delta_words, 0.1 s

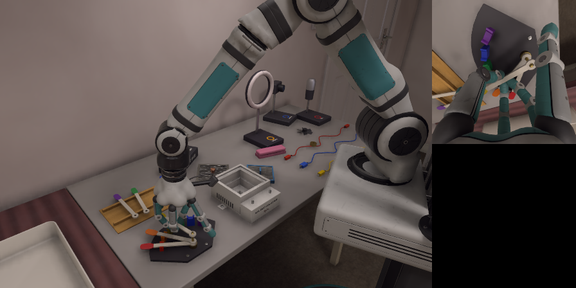R -103 559 622, -3 100 -1, -60 -2 -80, 8, tips 0 -12 146, 95 -31 143, 6 10 146, -7 9 146, -89 -29 145. Base. Camera 611, 0 46 89, 100 0 0

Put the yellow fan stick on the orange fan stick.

R down 2 close 8t500514492i505498496m493489493r505488493l499500499
